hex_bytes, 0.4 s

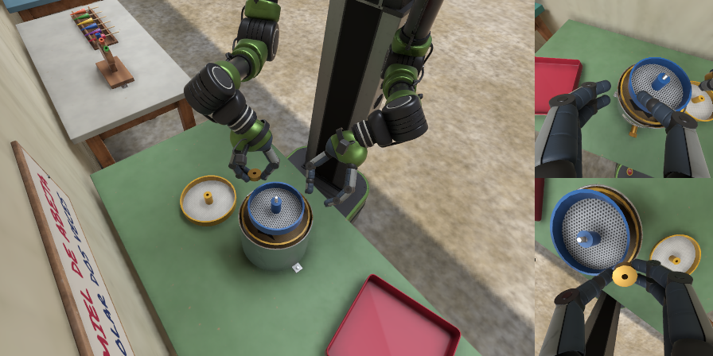R -28 600 453, 5 99 -13, -99 7 14, 23, tips 0 -21 145, 12 19 146, -12 20 146. L 121 593 392, -47 66 -59, -78 1 63, 36, tips 0 27 146, 12 -26 147, -12 -26 147. Base. Camera 840, 0 81 59, 100 0 0

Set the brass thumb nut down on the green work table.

4C0BE295786BB2BA8AEF580080080080080080080080080082DA148C470A7E88D6B5A800800800800800800800800800800800800
